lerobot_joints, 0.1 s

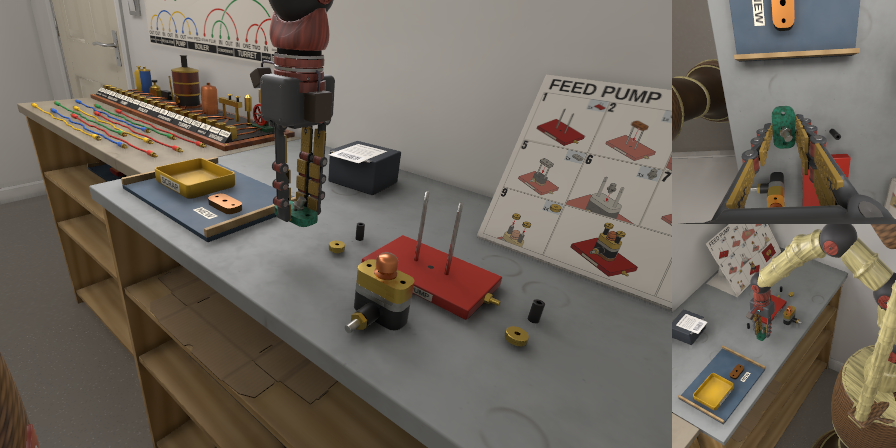R joints -20 16 32 95 0 37 90, 540 186 945, 0 0 -100, 94 34 0, 35. Torso joints 267. Camera 312 -327 1194, 45 77 -45, 88 -48 6
{"j1.pos": -20.0, "j2.pos": 15.9, "j3.pos": 32.4, "j4.pos": 94.7, "j5.pos": 0.1, "j6.pos": 36.9, "j7.pos": 90.3, "grip.pos": 27, "t1.pos": 267.2}

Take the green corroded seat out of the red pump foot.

{"j1.pos": -21.5, "j2.pos": 17.2, "j3.pos": 34.1, "j4.pos": 95.1, "j5.pos": 0.6, "j6.pos": 33.4, "j7.pos": 91.4, "grip.pos": 0, "t1.pos": 267.3}
